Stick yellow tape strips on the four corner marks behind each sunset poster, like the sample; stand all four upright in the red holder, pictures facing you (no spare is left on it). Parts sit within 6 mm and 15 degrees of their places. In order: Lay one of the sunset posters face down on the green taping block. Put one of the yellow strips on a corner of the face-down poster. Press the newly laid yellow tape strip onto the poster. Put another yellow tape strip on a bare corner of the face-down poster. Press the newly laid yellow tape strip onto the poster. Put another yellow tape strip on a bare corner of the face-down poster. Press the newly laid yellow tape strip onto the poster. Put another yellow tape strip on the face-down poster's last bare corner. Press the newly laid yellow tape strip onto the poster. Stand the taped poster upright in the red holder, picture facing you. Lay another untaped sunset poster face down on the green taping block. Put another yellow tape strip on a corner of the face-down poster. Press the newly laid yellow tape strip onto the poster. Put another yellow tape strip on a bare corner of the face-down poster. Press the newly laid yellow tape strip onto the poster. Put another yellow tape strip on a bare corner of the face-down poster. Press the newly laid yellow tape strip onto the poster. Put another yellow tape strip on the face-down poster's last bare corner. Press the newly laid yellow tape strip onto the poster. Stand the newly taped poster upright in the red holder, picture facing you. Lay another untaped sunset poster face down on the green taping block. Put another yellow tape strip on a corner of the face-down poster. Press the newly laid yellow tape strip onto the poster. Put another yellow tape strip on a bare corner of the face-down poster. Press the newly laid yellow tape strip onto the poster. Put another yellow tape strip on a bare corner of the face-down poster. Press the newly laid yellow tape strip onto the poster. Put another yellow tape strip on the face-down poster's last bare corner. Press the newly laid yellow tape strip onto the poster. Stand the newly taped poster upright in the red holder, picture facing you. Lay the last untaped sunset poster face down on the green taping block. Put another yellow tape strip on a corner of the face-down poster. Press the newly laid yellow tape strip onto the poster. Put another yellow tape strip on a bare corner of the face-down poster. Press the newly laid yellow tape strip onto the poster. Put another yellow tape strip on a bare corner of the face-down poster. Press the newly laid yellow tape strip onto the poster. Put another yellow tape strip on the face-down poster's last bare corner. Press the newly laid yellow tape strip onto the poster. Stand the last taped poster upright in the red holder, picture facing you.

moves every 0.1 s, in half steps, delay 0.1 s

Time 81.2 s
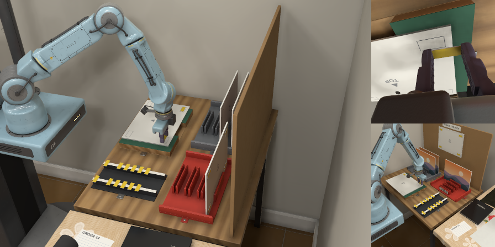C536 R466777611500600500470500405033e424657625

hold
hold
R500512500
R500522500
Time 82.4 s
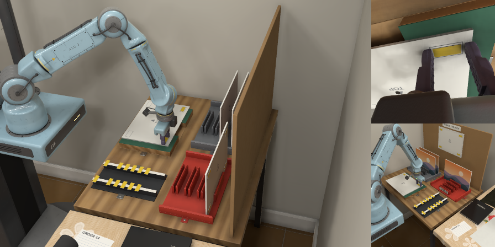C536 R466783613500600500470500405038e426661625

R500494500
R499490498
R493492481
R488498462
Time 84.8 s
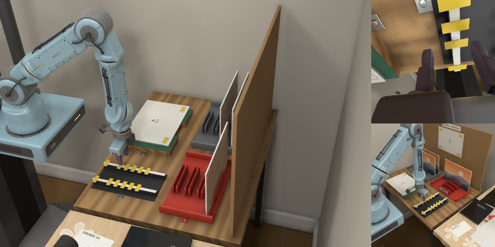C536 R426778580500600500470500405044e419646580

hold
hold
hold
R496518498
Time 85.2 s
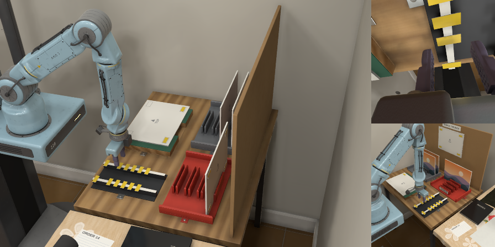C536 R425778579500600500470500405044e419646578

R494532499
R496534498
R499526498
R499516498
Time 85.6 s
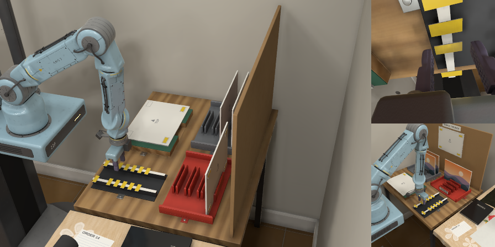C536 R425784579500600500470500405044e422652574

R498504497
R499500498
hold
R500500500500500500487
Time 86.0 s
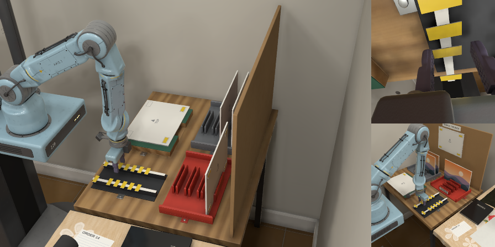C536 R424785579500600500470500405044e422653573

hold
hold
hold
R501500502500500500496
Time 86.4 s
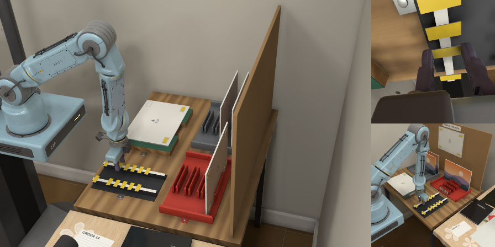C536 R424785578500600500470500405034e422653573

hold
R500498500
R500480500
R500464507
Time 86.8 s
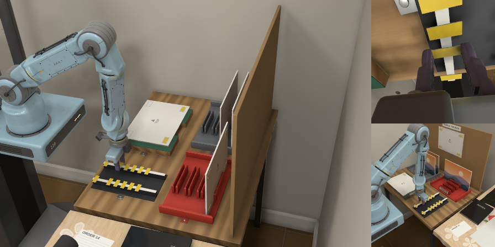C536 R424783579500600500470500405033e421651574

R503462538
R506472570
R508486589
R510494595
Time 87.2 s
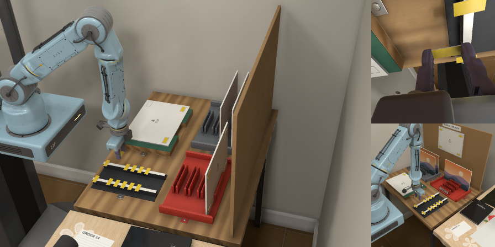C536 R425777592500600500470500405033e420645589

R508498596
R508500596
R509500598
R508500592
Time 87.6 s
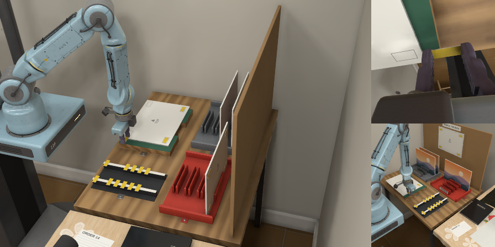C536 R427777613500600500470500405033e419645611

R506500574
R504500552
R502500527
hold
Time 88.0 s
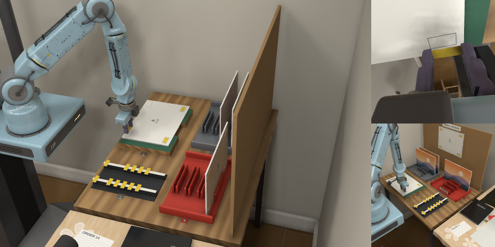C536 R428777625500600500470500405033e416645624

hold
hold
R498512501
R498522501
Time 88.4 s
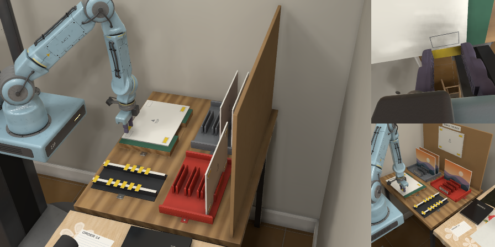C536 R428778625500600500470500405033e417646624

R500524500
R498522501
R500514500
R500506500500500500510
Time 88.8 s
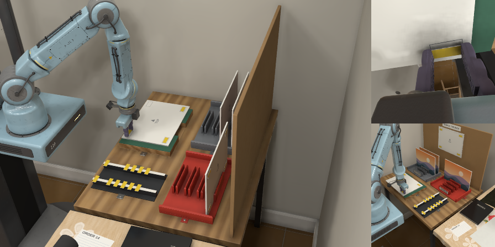C536 R428782625500600500470500405033e420650622

R500502500500500500505
hold
hold
hold
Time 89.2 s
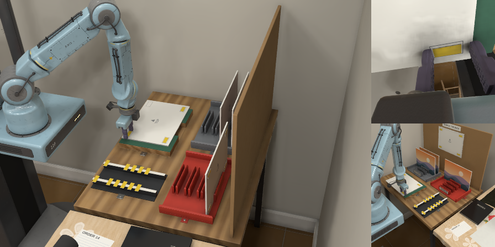C536 R428783625500600500470500405043e421650622

hold
hold
hold
R500498500500500500506
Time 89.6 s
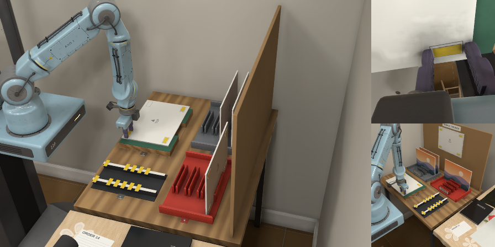C536 R428783625500600500470500405038e421650622

R500494500
R501490497
R495492480
R489498464
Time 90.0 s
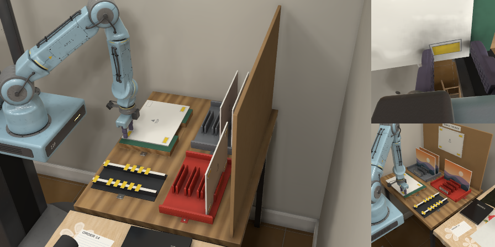C536 R428781624500600500470500405044e420649620

R492504472
R496508490
R500516500
R500520500
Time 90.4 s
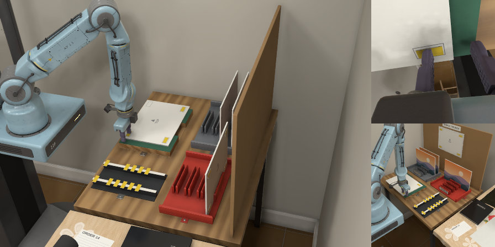C536 R426783620500600500470500405044e422650615

R500518500
hold
hold
R500496496
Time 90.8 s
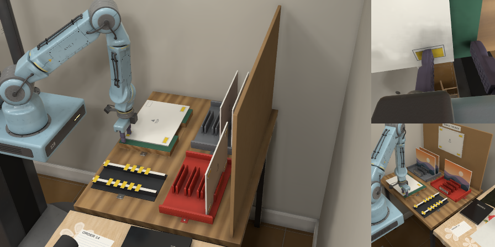C536 R426783620500600501470501405044e423650614

R499476487
R495472454
R490480419
R488492401
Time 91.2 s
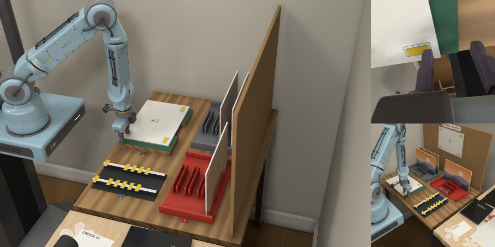C536 R425778610500600500470500405044e421646606

R486498398e502498386
R487500400
R487500395
R486500398
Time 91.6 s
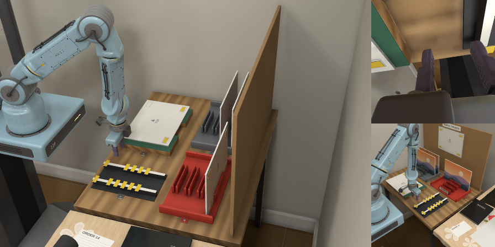C536 R422778588500600500470500405044e420646582

R488500397
R489500399
R487500404
R488500420
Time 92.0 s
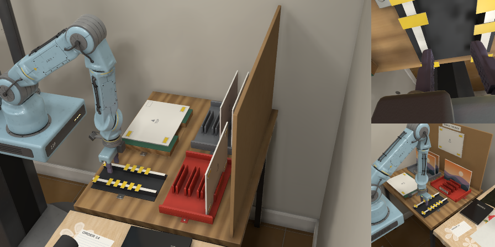C536 R420778566500600501470500405044e414645565

R493500443
R496500472
hold
hold
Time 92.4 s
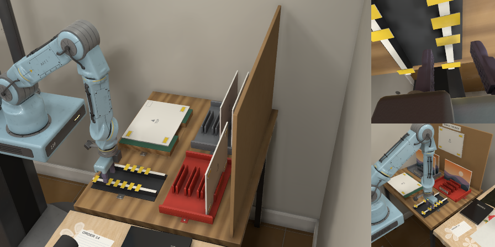C536 R418778558500600501470500405044e412646559

hold
hold
R498516501
R496532500
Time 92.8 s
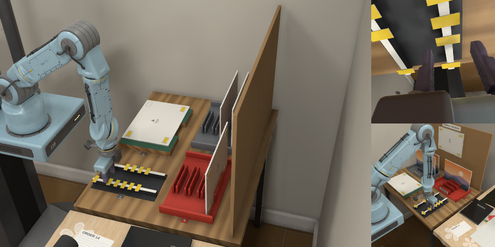C536 R418779558500600500470500405044e413647559

R496534498
R497526499
R499514498
hold
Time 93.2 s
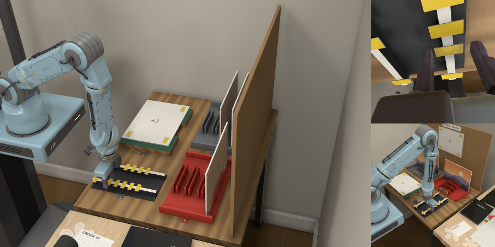C536 R418785558500600500470500405044e415652555

hold
R499500498499500498487
hold
hold
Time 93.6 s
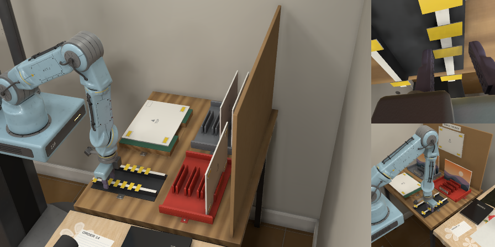C536 R417785557500600500470500405034e414652554

hold
R501500502501500502496
hold
R501496502
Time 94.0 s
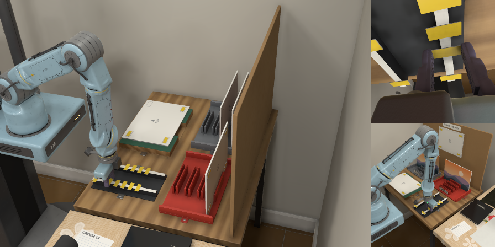C536 R418785557500600500470500405033e415652555

R499478503
R502460511
R511462545
R519474580
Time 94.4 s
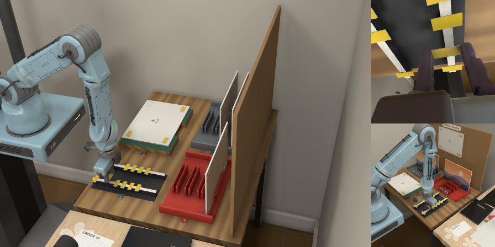C536 R419778561500600500470500405033e413646561

R523488601
R524496603
R523500606
R523502606
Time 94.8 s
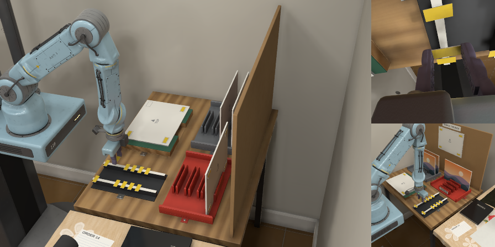C536 R424777584500600500470500405033e419644582

R524502603
R525500605
R525498605
R522500604
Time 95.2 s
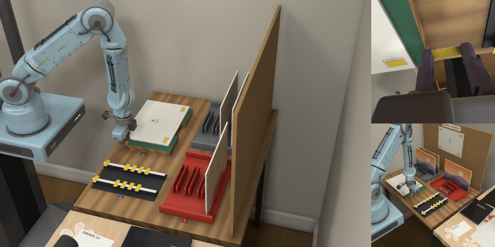C536 R429777607500600500470500405033e420645606

R523500606
R525500605
R525498605e461514626
R524500603e455518620
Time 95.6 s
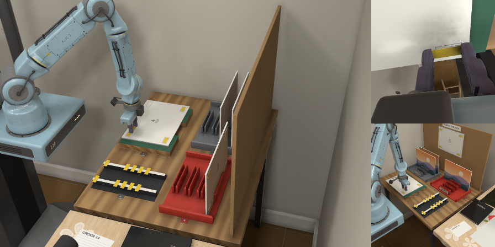C536 R434777630499600500469500405033e414647634

R522500604e454522608
R522500604e453526595
R524500603e454530585
R525500605
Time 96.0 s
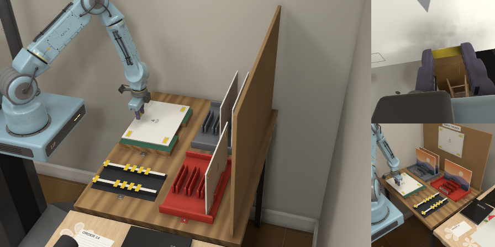C536 R440777653499600500469500405033e403653656

R523500606
R522500599
R519500580
R513500558
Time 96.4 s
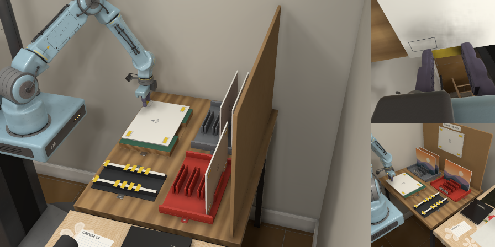C536 R444777674500600499469499405033e396661668

R507500531
hold
hold
hold
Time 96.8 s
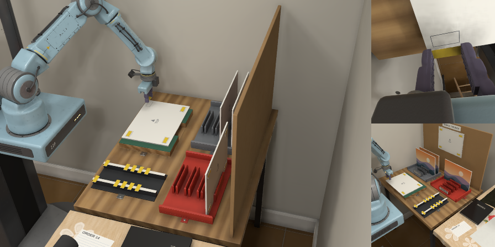C536 R445777678500600500469500405033e395662670

R499512498
R497524499500498500500
R498528501
R500522500
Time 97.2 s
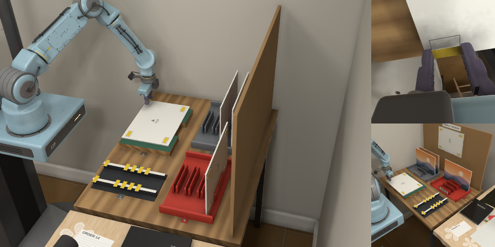C536 R445781678500600500470500405033e396665670

R502512499
R500506500500500500510
R498502501500500500505
hold
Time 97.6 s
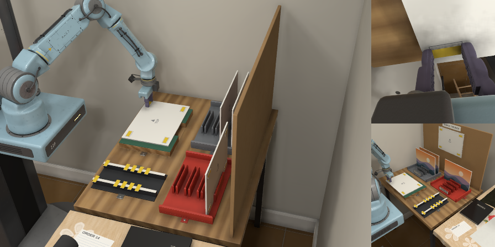C536 R445783678500600500470500405038e397666671

R500500500
R500498500500500500506
R500494500
R501490497
R495492480
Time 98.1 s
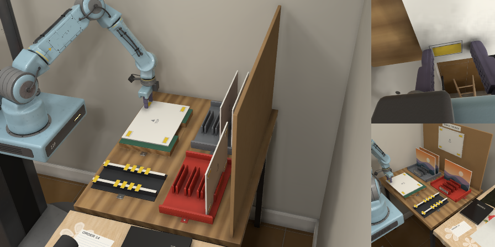C536 R445782678500600500470500405044e397665670

R488498462
R492504472
R498508489
R500516500
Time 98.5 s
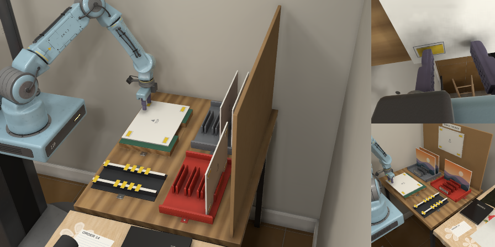C536 R444782672500600500470500405044e399663668

R500520500
R500518500
hold
hold
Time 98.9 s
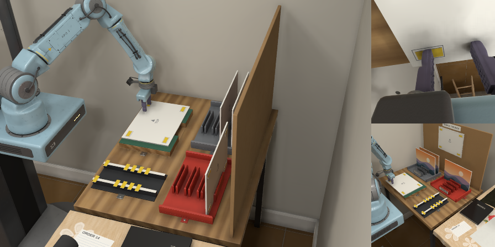C536 R444783672500600500470500405044e399664668

R500494500e490496506
R499474498e482482504
R499472498e479486508
Re482500516
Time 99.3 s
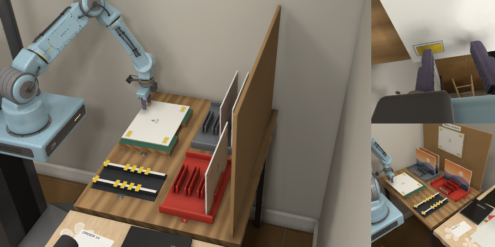C536 R443779672500600500470500405044e396662669

R501498502499500498476e484510519
R494488490496494490500e475490513
R485470472493486481500e464464503
R481464462491482475500
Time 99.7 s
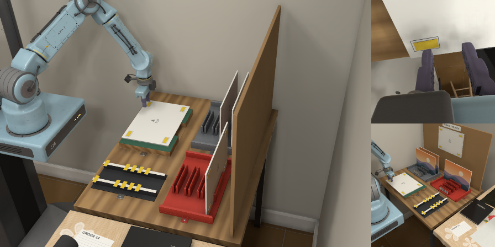C536 R442776669507600497475499403022e390659671

R478472462491482470500
R478480462488482470500
R479482459486480471500
R478484462485480472500
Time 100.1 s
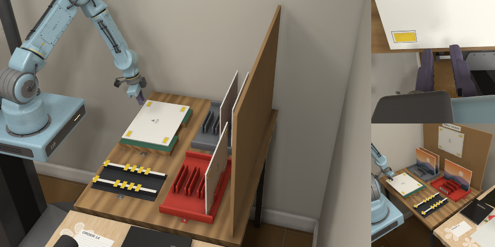C536 R437770661529595492489495401020e387648666

R479486463483480473500
R479492470480482475500
R481496474476482477500
R482500478475484478500
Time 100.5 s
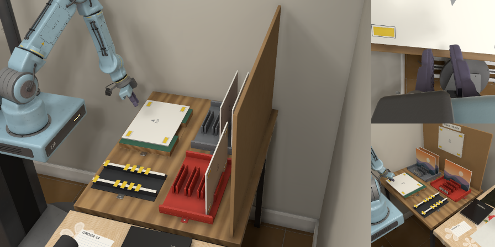C536 R433768654549586484502481402020e385646666

R483504480473486479500
R482506483470486481500
R483508487469488484500
R483510487469488484500
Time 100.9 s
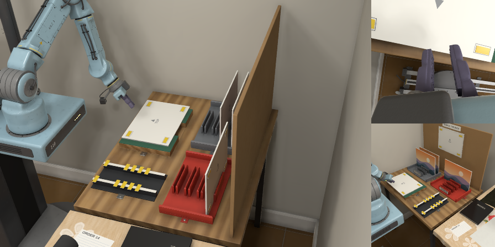C536 R429769650562574473508459409020e372656679

R484510489468488482500
R484508489468490482500
R484508489469490484500e427574545
R484510489469488484500e447566533
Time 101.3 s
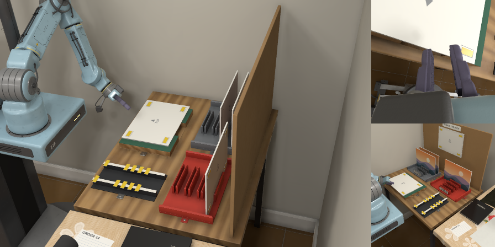C536 R425771647573557463509438422020e355672692

R484510489469488484500e472556522
R485510491467488485500e484552517
R485512491467488485500e494552513
R489516493468488487500e500552512
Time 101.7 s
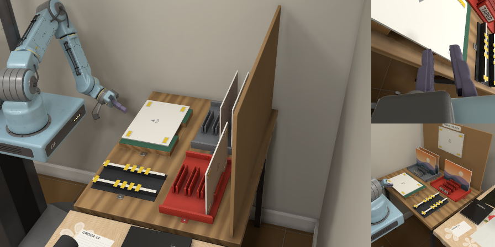C536 R422773645583538458507420441020e351684696

R492518495468488490500e504554510
R497520499466488491500e495558510
R498522501466486491500e495566508
R498524501467486492500e500564504
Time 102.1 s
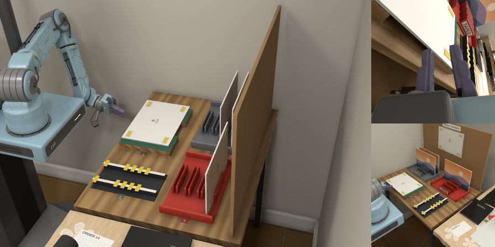C536 R421778645589520460505407464020e350697698

R500524500467486492500e502560503
R499524503467486492500
R499524503467488492500e500558500
R499522503472488494500e514548496
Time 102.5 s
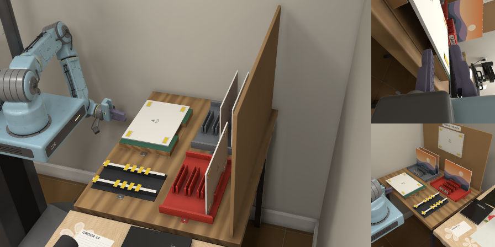C536 R420783645594505465502401490020e350710698

R501516502481490496500e507538496
R498510501487494498500
R498504501494498499500
hold
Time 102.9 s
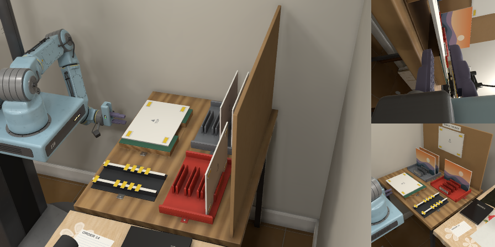C536 R420785646595500470500400500020e351716698

hold
R516498495
R533498489
R549500484
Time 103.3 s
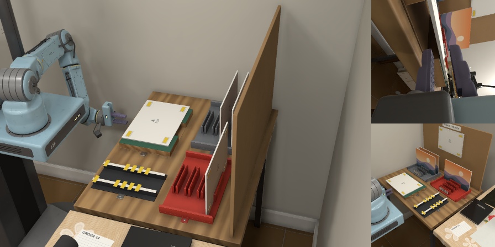C536 R424785644595500470500400500020e354716697

R555498482
R545496486
R532494492
R517496497
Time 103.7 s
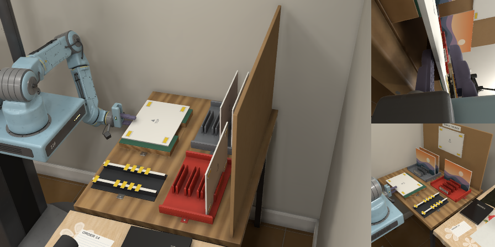C536 R434784641595500470500400500020e362717696

hold
hold
R499500498500500500480
hold
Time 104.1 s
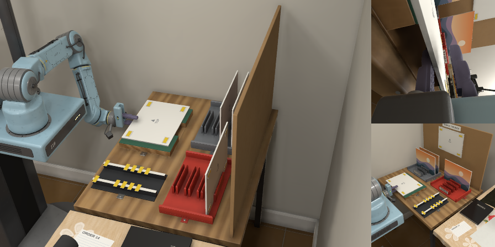C536 R434784641595500470500400500019e362716695

R500500500
hold
hold
hold
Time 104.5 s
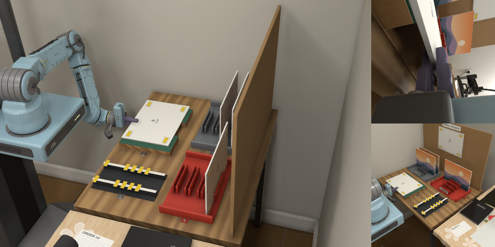C536 R434784641595500470500400500004e362716695

R500498500
R502480499501500502500
R504458500501500506500
R513444494506500517500
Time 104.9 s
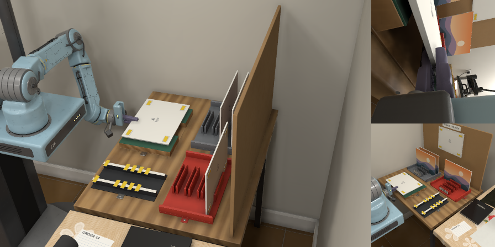C536 R435779641595502470502400500004e363711696

R522436486508500528500e566364478
R528434480511500533500
R528434478512500535500
R528436473511500536500
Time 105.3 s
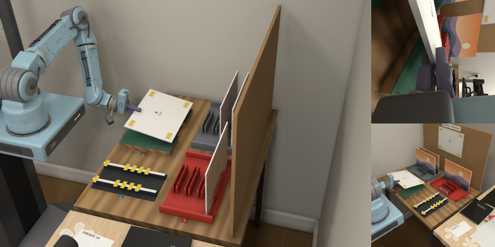C536 R440765637592527471526404492004e379679687

R528436466512500538500
R530438458513500536500
R530438450512500535500
R532442445511500536500
